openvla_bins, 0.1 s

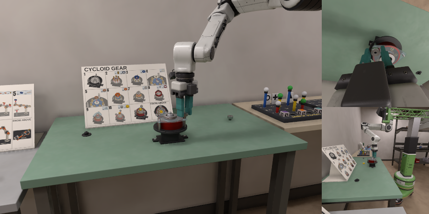R 90 21 910, 1 96 27, -77 19 -61, 32. Base. Camera 389, -1 -96 -28

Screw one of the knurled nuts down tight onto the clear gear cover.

128 128 128 128 99 119 0 128 128 128
